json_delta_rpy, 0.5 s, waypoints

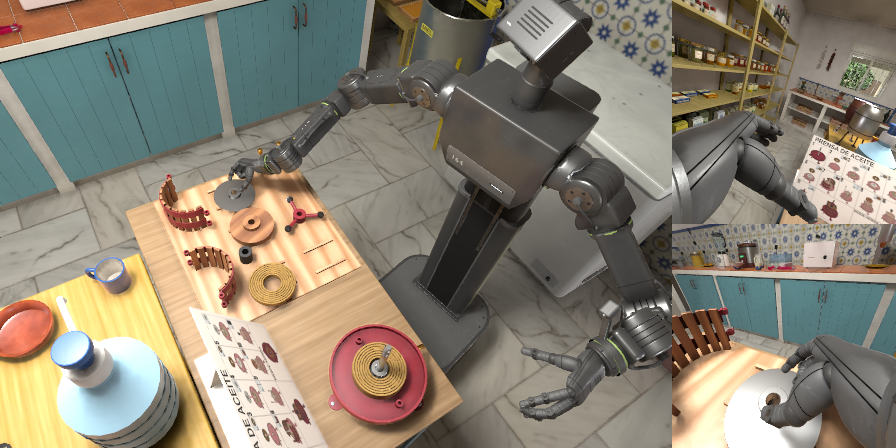R 453 -571 864, 67 -6 -74, -9 -100 0, 30, tips 13 10 104, 13 69 106, 6 36 62, -8 34 56, -18 33 50. L 486 344 1217, 49 -73 -49, -86 -49 -12, 81, tips 13 10 103, 18 -89 104, 3 -89 105, -11 -90 102, -24 -88 86. Base. Camera 913 269 1960, -44 -39 -81, -73 68 6

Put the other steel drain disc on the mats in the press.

{"right": {"position": {"x": 8.9, "y": 0.2, "z": -34.3}, "thumb": {"thumb_x": 0.1, "thumb_y": -0.4, "thumb_z": 0.0}, "index": {"index_x": 0.0, "index_y": 0.2, "index_z": 0.0}, "middle": {"middle_x": 0.0, "middle_y": -0.1, "middle_z": -0.7}, "ring": {"ring_x": -0.1, "ring_y": 0.3, "ring_z": 0.0}, "little": {"little_x": 0.3, "little_y": 0.0, "little_z": 0.2}}, "left": {"position": {"x": -0.2, "y": -0.1, "z": 0.2}}, "base": {"forward": -0.1, "left": -0.1, "turn_left": 0.0}}
